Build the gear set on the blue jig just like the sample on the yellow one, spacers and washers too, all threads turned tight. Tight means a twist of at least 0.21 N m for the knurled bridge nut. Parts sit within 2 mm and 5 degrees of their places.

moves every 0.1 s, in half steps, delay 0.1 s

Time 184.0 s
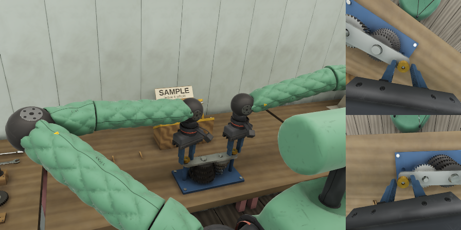C528 R565667486500600500420500440038e686577494 L516666469500600500428500431039e411597401

R502498499500396500500e500538518 L501496497500390500500e510476502
R501498497500398500500 L501498497500392500500
R501496497500394500500e500536516 L501496497500390500500e512476501
R501498497500396500500 L502496499500394500500
R502498499500396500500e499532514 L502496499500394500500e513474502
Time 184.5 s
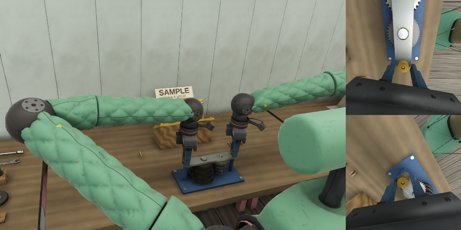C528 R566667486500600500504500400038e688586498 L516667469500600500521500402039e413589400

R501498497500396500500 L501498497500392500500
R501498497500396500500e499532514 L501498497500390500500e513472500
R499498498500396500500 L499498498500392500500
R500498500500396500500e496530514 L500496500500392500500e516470500
R502498499499396498500 L501498497500392500500
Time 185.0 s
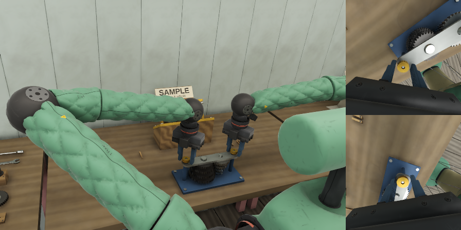C528 R565667486500600500589500455038e689595501 L516667469500600500596500474039e417579398

R501496497500398500500e497528511 L501496497500394500500e518468500
R501498497500398500500 L502496499502392499500
R501498497500396500500e497528511 L502496499502392499500e521466500
R501498497500396500500 L501498497500392500500
R499496498500396500500e496528509 L501498497500392500500e526464502
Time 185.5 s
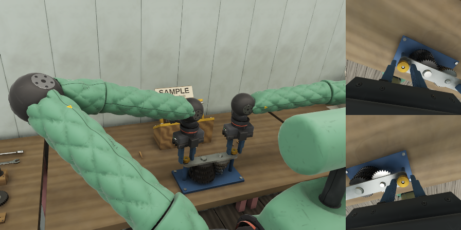C528 R566667486500600500593500537038e690600503 L516666469500600500581500559039e421571396

R500498500500396500500 L501496497500392500500
R499498498500394500500e496526509 L501496497500392500500e530460500
R501498497500404500500 L499498498500400500500
R501498497500438500500 L499496498500434500500
hold
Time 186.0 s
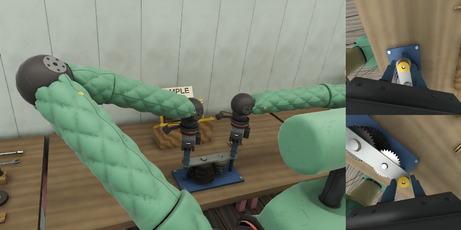C528 R565667486500600500524500597038e690606504 L516667469500600500497500600039e428560394

R499498498500496500500
R499498498502500499462 L501498497500500500461
hold
R501496497500500500500
L501498497
